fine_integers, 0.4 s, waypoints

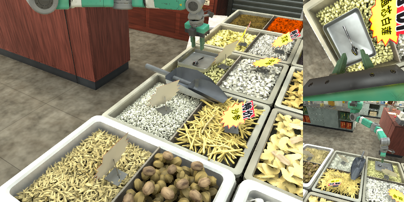R 544 428 77, 5 23 -97, 98 -21 0, 40. Base. Camera 1013 -739 596, -44 70 -57, 85 53 0
54432,42849,7691,-23136,-18710,-2748,4046,0,0,0

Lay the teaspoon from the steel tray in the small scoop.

54162,47131,2066,-21087,-21052,-2831,4046,-18,0,0
